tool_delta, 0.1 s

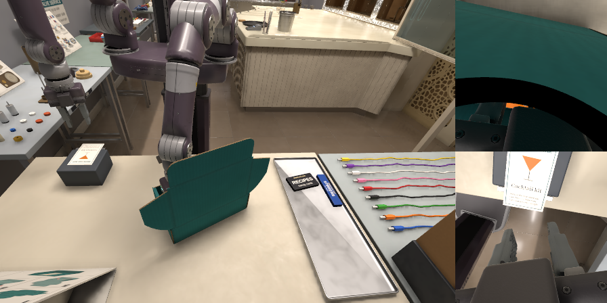R -483 407 615, 0 100 1, -90 0 -44, 42. L -102 534 377, 0 100 0, -85 0 -52, 54. Base. Camera 581, 4 64 77, 100 -6 0

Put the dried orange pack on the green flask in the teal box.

R500500500 L500500501500500500510 B500500500
